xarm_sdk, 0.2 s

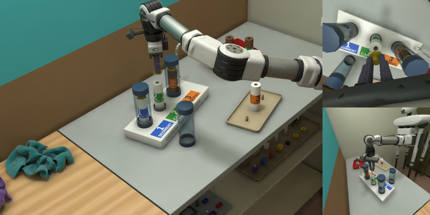R 816 241 1068, 1 -1 -100, 74 -67 1, 14. Base. Camera -278 1194 1949, 61 -53 -59, -70 -71 -8
arm.set_servo_cartesian([815.6, 241.4, 1068.2, 179.5, -0.1, 48.0])
arm.set_gripper_position(110)
base.move(0.0, 0.0, 0.0)

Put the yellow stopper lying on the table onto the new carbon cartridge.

arm.set_servo_cartesian([819.6, 244.9, 1050.2, 179.5, -0.3, 48.1])
arm.set_gripper_position(10)
base.move(-0.2, 0.1, 0.0)
